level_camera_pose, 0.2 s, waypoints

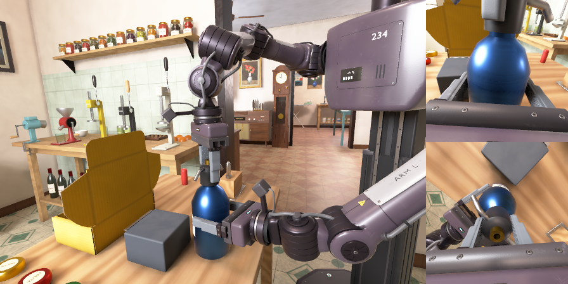R -13 168 482, 0 100 0, -42 0 91, 45. L -13 268 480, -79 9 61, 61 0 79, 90. Base. Camera 1126, -1 19 98, 100 4 0
R497542370500600500458500591045 L497567370421509561561500579090 B500500500

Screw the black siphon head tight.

R497542370500600500458500591035 L497567370421509561561500579082
